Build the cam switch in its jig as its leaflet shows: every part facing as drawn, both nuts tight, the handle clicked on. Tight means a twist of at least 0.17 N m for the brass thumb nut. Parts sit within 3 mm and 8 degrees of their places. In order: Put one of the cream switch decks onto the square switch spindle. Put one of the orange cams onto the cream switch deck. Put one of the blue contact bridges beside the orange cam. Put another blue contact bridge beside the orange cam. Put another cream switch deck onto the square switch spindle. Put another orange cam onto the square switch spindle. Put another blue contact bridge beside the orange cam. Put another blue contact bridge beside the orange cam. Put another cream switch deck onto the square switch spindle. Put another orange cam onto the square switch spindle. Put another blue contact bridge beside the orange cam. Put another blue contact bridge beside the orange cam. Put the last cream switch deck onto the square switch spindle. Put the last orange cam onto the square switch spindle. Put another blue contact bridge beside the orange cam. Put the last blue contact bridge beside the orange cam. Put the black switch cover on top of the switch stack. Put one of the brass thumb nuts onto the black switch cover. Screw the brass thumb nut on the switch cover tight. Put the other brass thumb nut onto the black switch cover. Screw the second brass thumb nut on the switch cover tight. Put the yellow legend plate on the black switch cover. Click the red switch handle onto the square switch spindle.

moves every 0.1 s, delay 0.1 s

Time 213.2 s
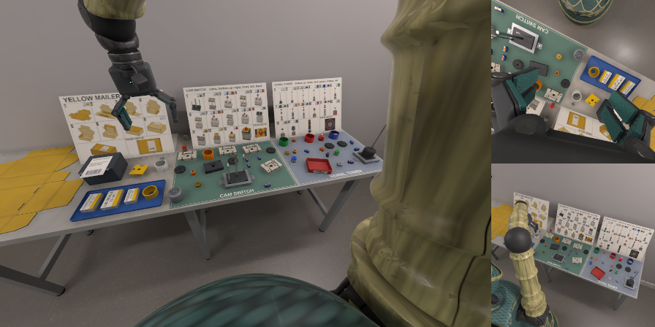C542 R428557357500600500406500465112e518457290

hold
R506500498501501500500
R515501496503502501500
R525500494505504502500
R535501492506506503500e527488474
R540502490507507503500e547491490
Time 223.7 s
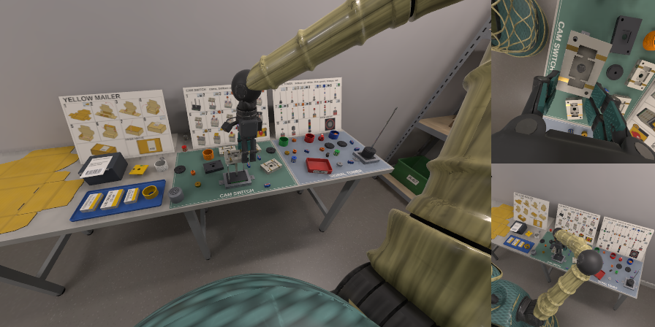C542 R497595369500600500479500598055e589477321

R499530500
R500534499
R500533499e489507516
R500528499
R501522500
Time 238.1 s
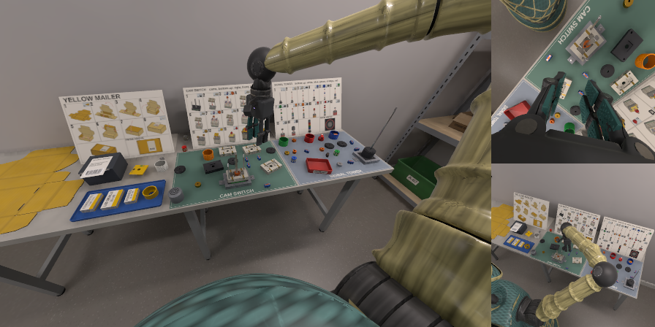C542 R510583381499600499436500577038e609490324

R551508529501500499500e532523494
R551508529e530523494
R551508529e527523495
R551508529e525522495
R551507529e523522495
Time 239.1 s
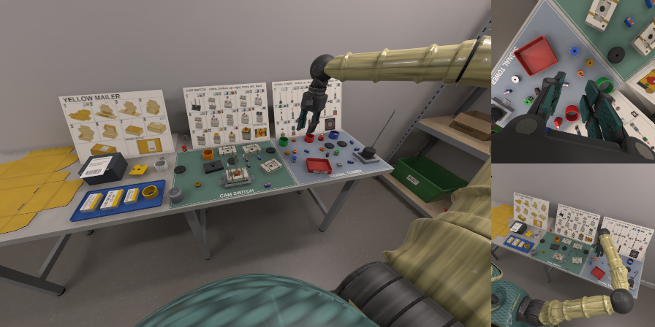C542 R567591412499600499436500577038e639517318

R533504519e506510500
R524503514e503506500
R515502509e502504501
R507500505
hold
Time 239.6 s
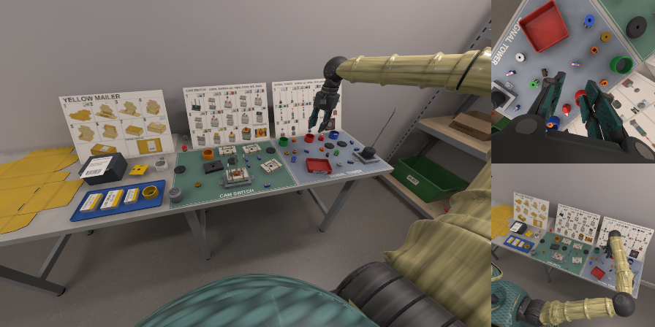C542 R581593421499600499436500577038e642523318

hold
R499499499
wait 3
R499499499
hold
hold
R499499500
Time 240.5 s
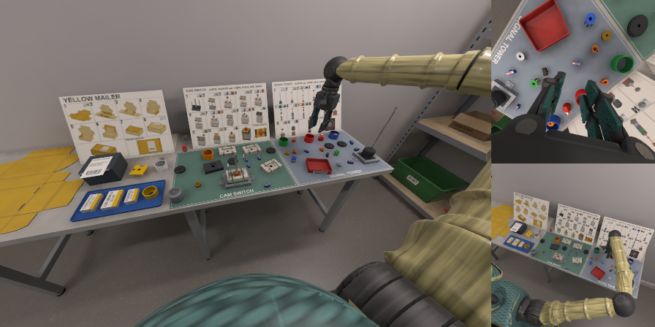C542 R581593421500600500436500577038e642522318

hold
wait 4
R497506498500497500500
R494515496500495500500
R492525494500494500500
R491531493500492500500e503512505
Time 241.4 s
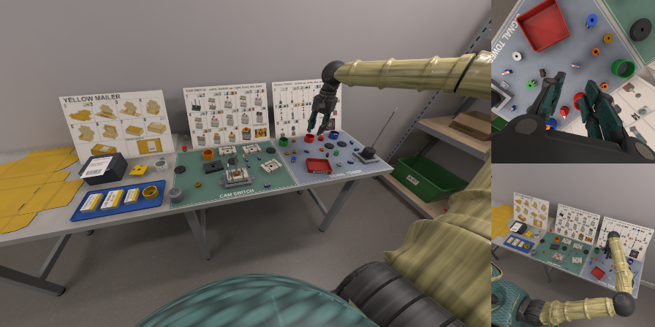C542 R580598420500600500432500574038e642523318

R493531494500494500500e503513505
R496527497500496500500e502510504
R497520498e501507503
R498513499e501505502
R499506499
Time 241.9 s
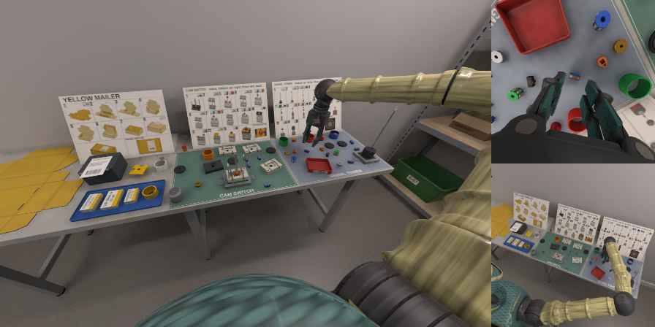C542 R577612418500600499426500568038e643528321

hold
hold
hold
hold
hold
R500506500501499500493
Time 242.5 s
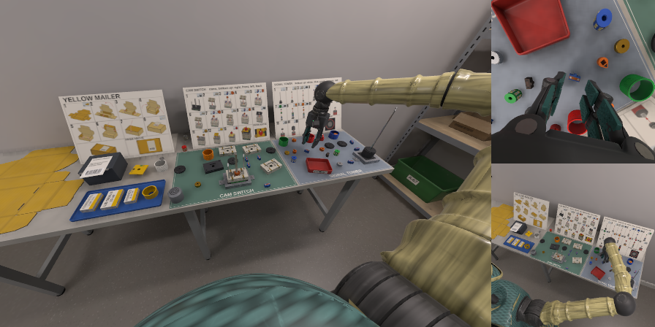C542 R577613418500600499426500568038e643529321

R500513500
R500517500
R499517500
R499514499
R500510499e501506503
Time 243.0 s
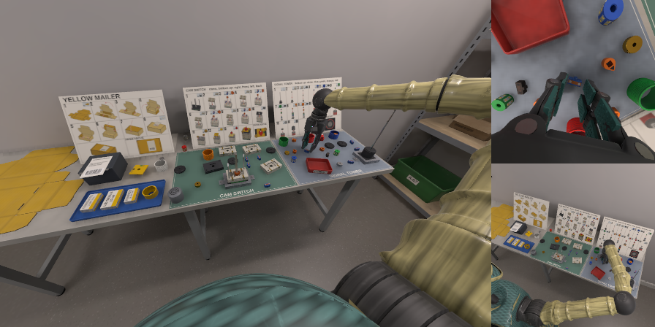C542 R577621418500600500426500567031e643530323

R500505500
hold
hold
R499499499500499500483
hold
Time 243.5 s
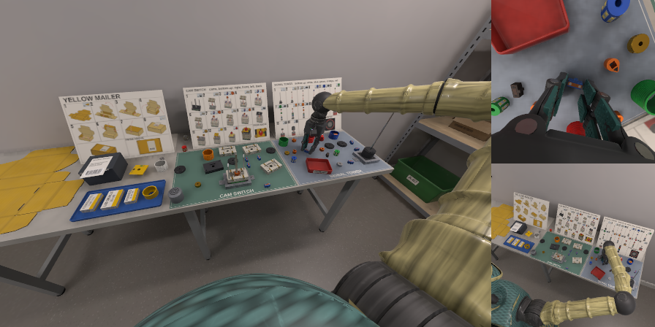C542 R577623418500600500426500567031e643532323

hold
hold
hold
hold
R500490500
R500478500
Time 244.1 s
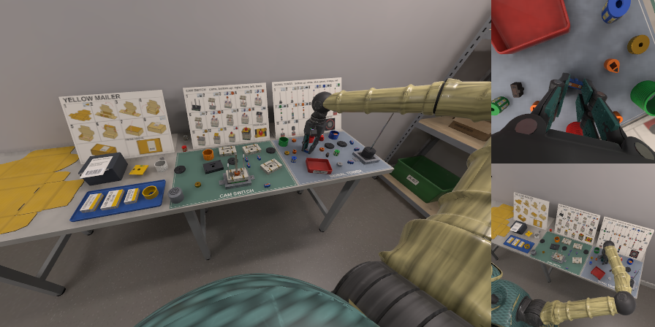C542 R577623418500600500425500566023e643532323

R499464499e500490493
R497454499500501499500e499487492
R490450495500502499500e496482493
R481451489499504500500e492477493
R470460482499506500500e489475495
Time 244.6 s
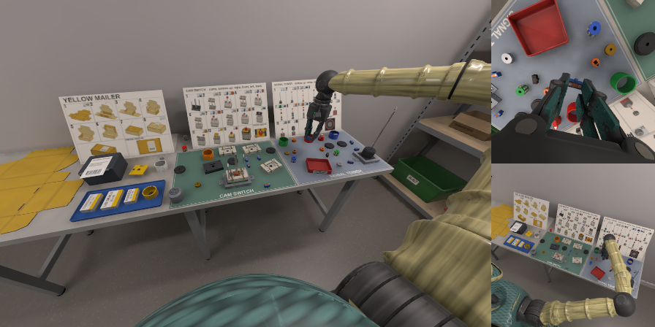C542 R574601416500600501427500568023e643526319

R460471476500509500500e487475497
R454482473500510500500e484475499
R452488470499510500500e482476501
R451491470499511500500e480475502
R451491470500511501500e478474502
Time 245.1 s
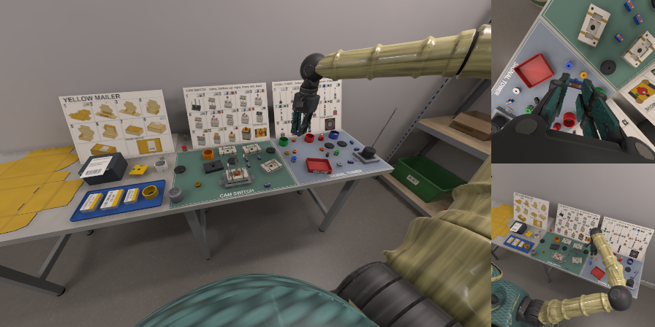C542 R551588402501600500440500580023e635511318

R450491470500511501500e476474501
R451491470499511501500e474474502
R451491470499511501500e471473502
R451490470500510501500e469473501
R451490470500510501500e467473500
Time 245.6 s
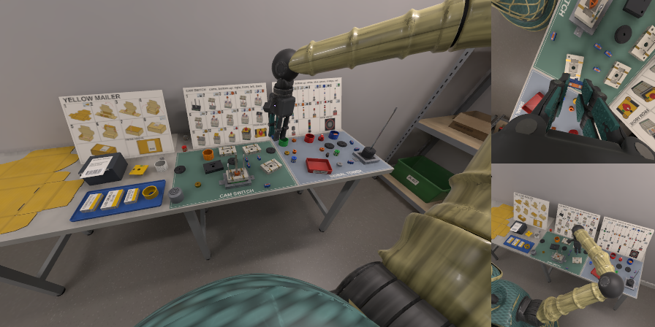C542 R525584386501600500458500591023e620496319

R452491470499511501500e465474499
R455492472499510501500e466476499
R459494475500509501500e468479499
R467502481500507501500e473485501
R476513486500505501500e478492505
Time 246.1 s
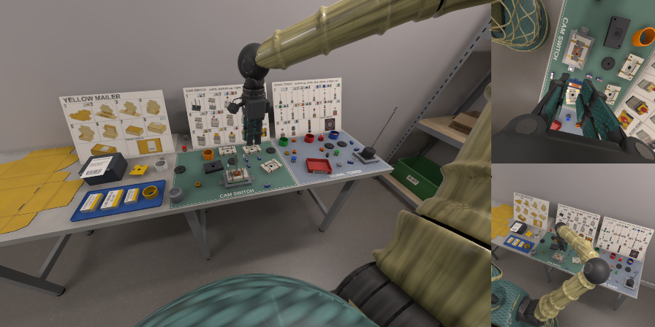C542 R500580371501600501475500597023e601481318

R487524492499503501500e485499509
R495529497e491504512
R499525499e495505511
R500518500e496503507
R500509499e498502503
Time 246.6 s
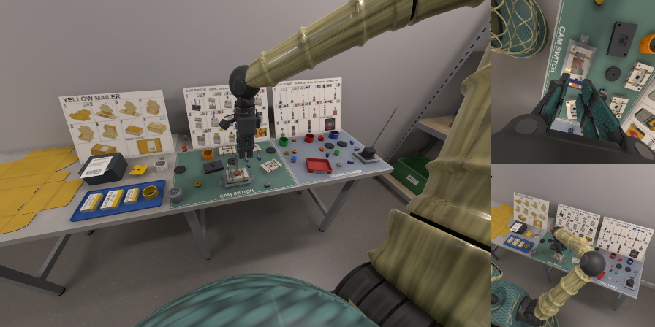C542 R495592368500600499479501598023e592480323

R499502500e500501501
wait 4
R500500500
hold
R500500500
hold
hold
hold
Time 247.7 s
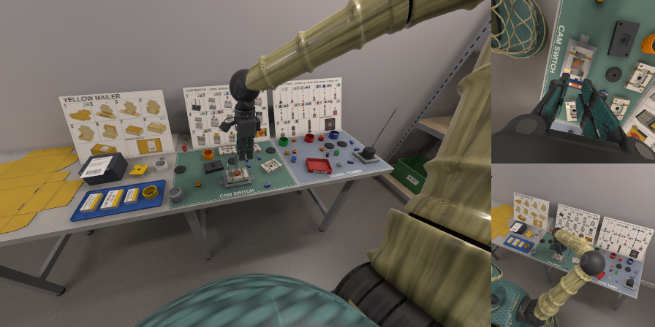C542 R495593369500600500479500598023e592480324

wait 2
R500508500
R501516500
R501520500501500500500e496504508
R500519500e495505509
R500520499e493504509
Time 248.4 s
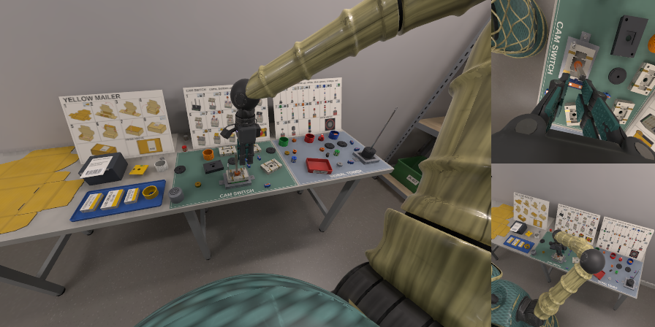C542 R496600369500600500479500598023e590481326

R499520500e493504509
R500518500
R500514499
R500507499
R500502500
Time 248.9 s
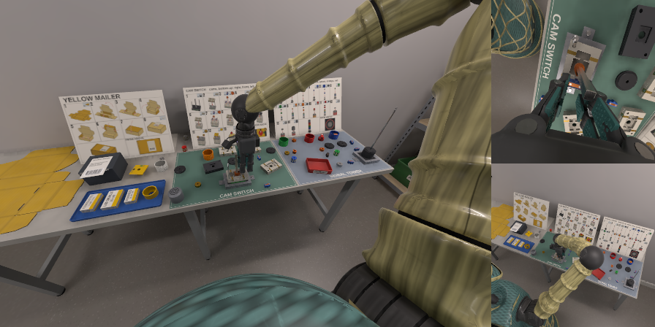C542 R496610369500600500479500598023e587483330

R500500500
hold
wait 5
R500501500
R500503500
R499504500
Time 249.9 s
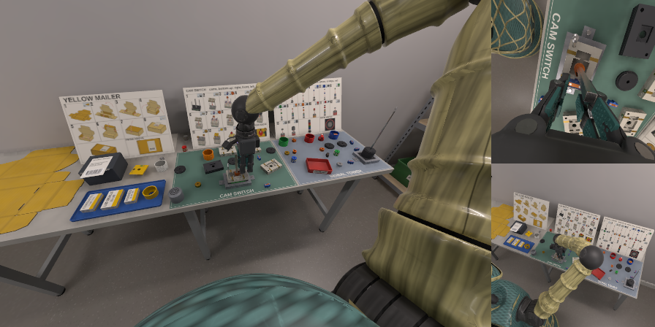C542 R496610369500600500479500598023e586483331

hold
hold
hold
R500501500
R500502500
R500502499
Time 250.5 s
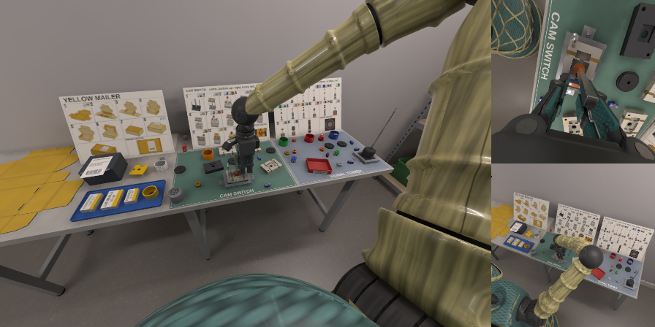C542 R496611369500600500479500598023e585483331

R499502499
R499503500
R500504500
hold
hold
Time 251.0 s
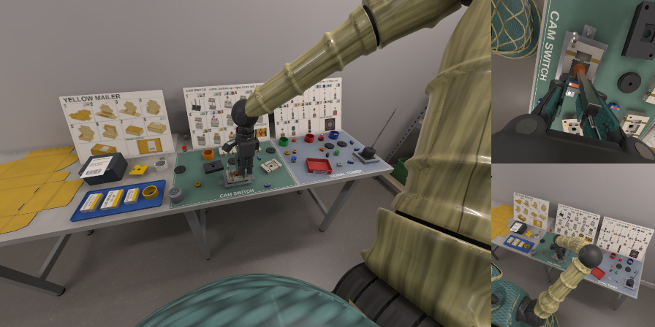C542 R496613369500600500479500598023e584484332

hold
R499501500e502504503
R499502500e501504504
R500502500e500502502
R500501499e499500500
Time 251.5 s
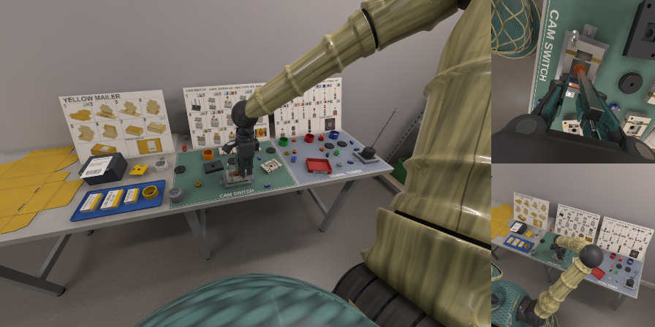C542 R495614369500600500479500598023e585485333

hold
R500500500
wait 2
R499500500499500500514
R499500500499500500508
R500500500
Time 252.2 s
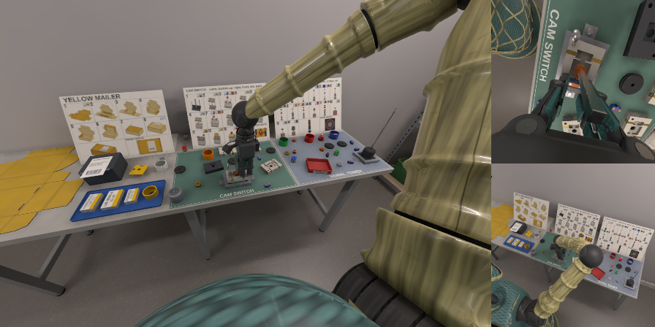C542 R495614369500600500479500598027e585485333

hold
hold
hold
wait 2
R500490500
R500478500
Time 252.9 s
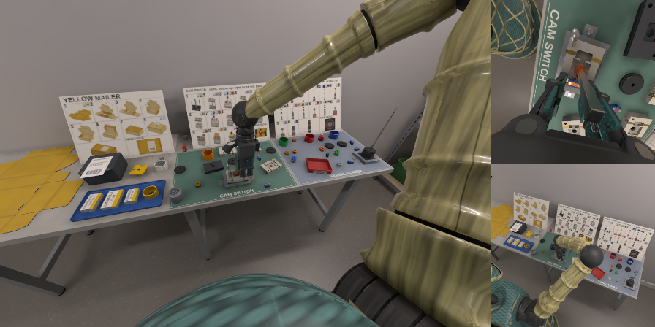C542 R496614369500600499479501598031e585485333

R499464500e513492484
R499455500e516492481
R499452500e515492480
R500455500500499500500e513493482
R500463500500497500500e511496487
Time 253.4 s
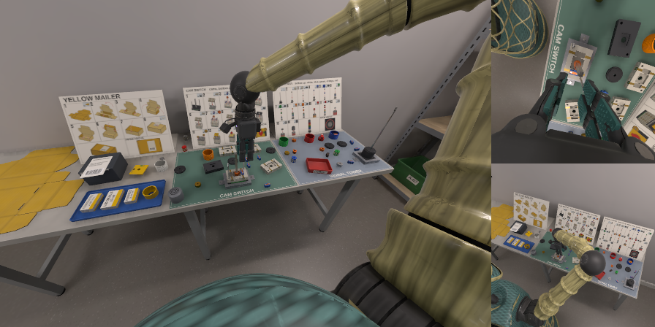C542 R495592369500600500478500598031e592481324

R502474500500494499507e511500492
R506489498500487499500e515507499
R510501497500478500500e520515506
R515512495500469500500e527523511
R519519493500462500500e531530513
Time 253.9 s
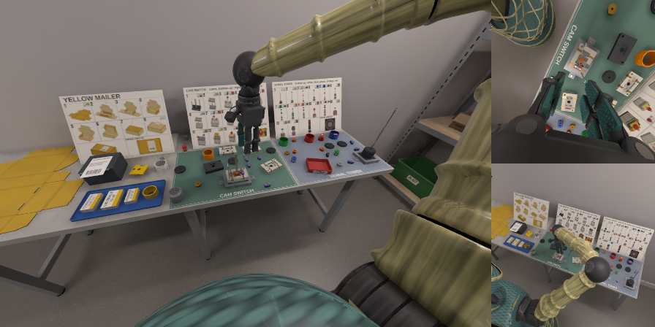C542 R499584368500600500453500588038e600483321

R520522493500458500500e532533513
R520523493500457500500e531534511
R520523492500456500500e530534509
R520522493500457500500e529534507
R519520493500461500500e525531505
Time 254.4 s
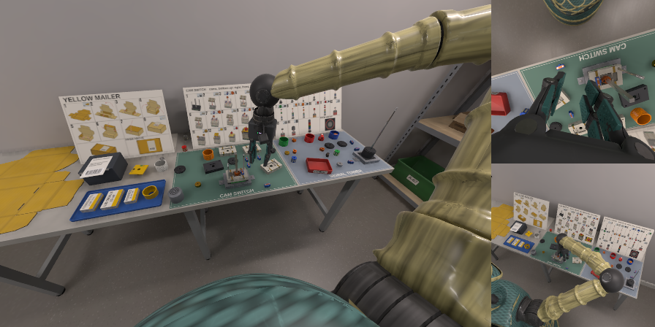C542 R510596364500600500403500526038e618501327

R516520494500465500500e521528504
R512522495500472500500e515523505
R509525496500480499500e509519506
R505522498500489499500e503512506
R502516499500496500500e500506504
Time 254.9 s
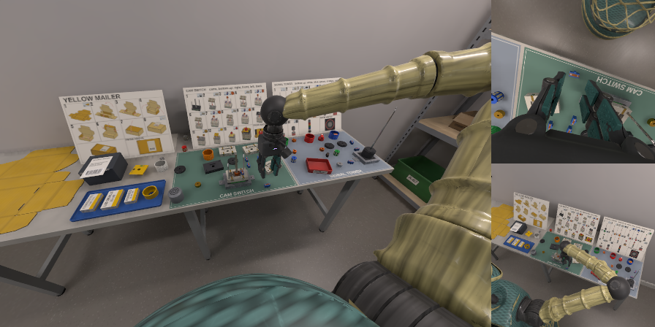C542 R518609361500600500404500473038e628516330

R500508499500499500500
R500502499
hold
hold
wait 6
R498507500500499500493
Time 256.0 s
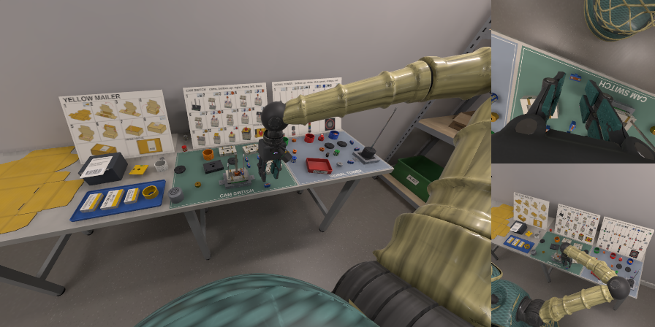C542 R518612361500600500404500471038e628517331

R497515501
R498519501
R499519500
R499516499e498507507
R499512499
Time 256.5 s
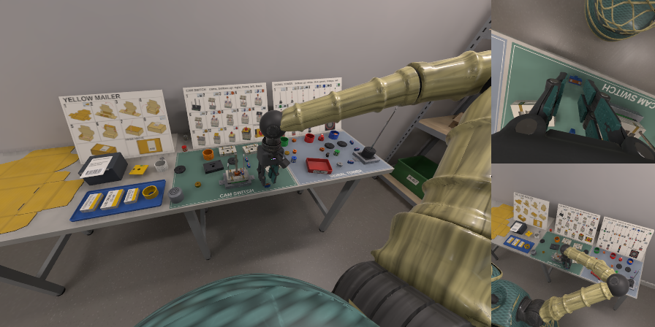C542 R518620362500600500404500470031e626518334

R500507500
hold
hold
R500499499500500500483
hold
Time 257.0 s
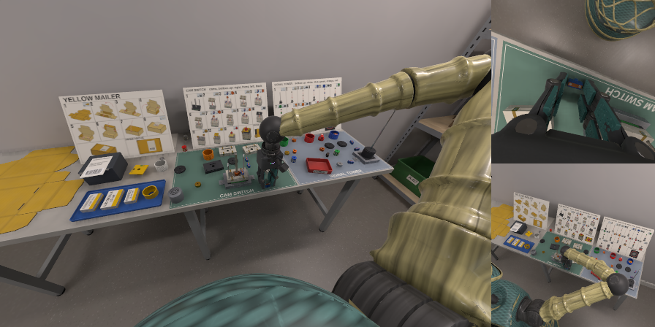C542 R517623362500600500404500470031e625519336

R499500500
hold
hold
hold
R500490500
R500479500
